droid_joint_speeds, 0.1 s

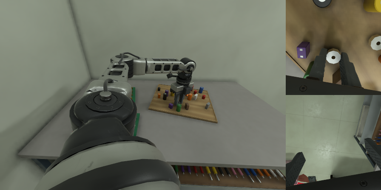R joints 158 36 -122 91 -39 105 -134, 353 -196 374, 0 0 -100, 0 100 0, 110. L joints 81 80 -85 87 -92 87 106, 411 495 30, 0 1 -100, 99 16 0, 24. Torso joints 313. Base. Head 72 33. Camera 68 85 405, 26 79 -55, 95 -31 0

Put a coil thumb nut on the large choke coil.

[0.00, 0.00, 0.00, 0.00, 0.00, 0.00, 0.00, 0.00, 0.23, 0.00, 0.20, 0.01, 0.02, 0.43, 0.00, 1.00, 0.000, 0.000, 0.000, 0.00, 0.00, 0.00]
